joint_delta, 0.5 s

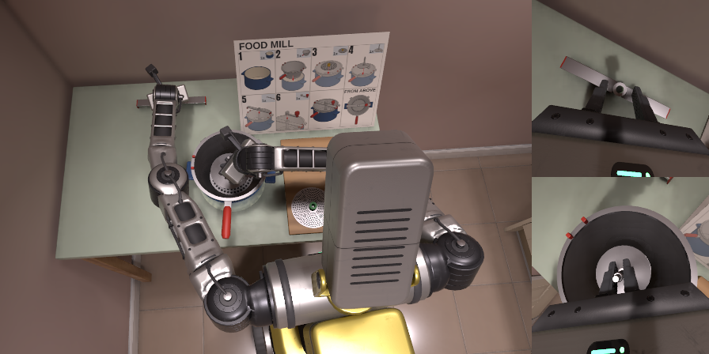R joints 64 -7 -73 87 -138 83 38, 427 188 121, 36 37 -86, 72 -70 0, 11. L joints 80 23 -101 29 -91 44 18, 712 330 39, 51 7 -86, 14 -99 0, 43. Torso joints 474. Base. Camera 3 175 1149, 34 -8 -94, -19 -98 1

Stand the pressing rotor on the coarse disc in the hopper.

R491502491497492488501489 L488477511453513495469500 B500500500
